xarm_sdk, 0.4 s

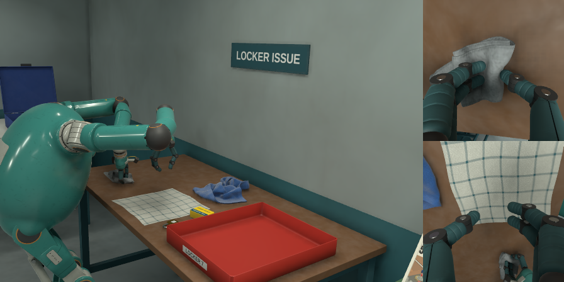R 402 -257 956, -1 1 -100, -100 0 1, 40, tips 0 -29 145, 12 28 146, -12 28 147. L 338 48 822, 21 33 -92, -49 -78 -39, 21, tips 0 18 144, 12 -19 147, -12 -21 147. Base. Camera -387 -1770 1472, 55 81 -23, 83 -56 3
right.set_servo_cartesian([402.1, -257.3, 956.1, 179.6, 0.3, -89.8])
right.set_gripper_position(267)
right.move_thumb(0.0, -28.6, 145.2)
right.move_index(11.5, 28.0, 146.1)
right.move_middle(-11.5, 28.2, 146.8)
left.set_servo_cartesian([338.3, 48.4, 821.9, -157.0, -0.1, -32.2])
left.set_gripper_position(138)
left.move_thumb(0.0, 17.7, 144.2)
left.move_index(11.5, -19.1, 147.1)
left.move_middle(-11.5, -20.8, 146.6)
base.move(0.0, 0.0, 0.0)

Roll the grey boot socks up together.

right.set_servo_cartesian([402.5, -257.1, 956.2, 179.6, 0.3, -89.8])
right.move_thumb(0.0, -28.7, 145.3)
right.move_index(11.5, 28.3, 146.1)
right.move_middle(-11.5, 28.2, 146.0)
left.set_servo_cartesian([342.1, 53.4, 819.1, -148.4, 0.0, -32.3])
left.set_gripper_position(61)
left.move_thumb(0.0, 13.6, 145.3)
left.move_index(11.5, -10.4, 146.1)
left.move_middle(-11.5, -13.3, 146.7)
base.move(0.1, 0.0, 0.0)
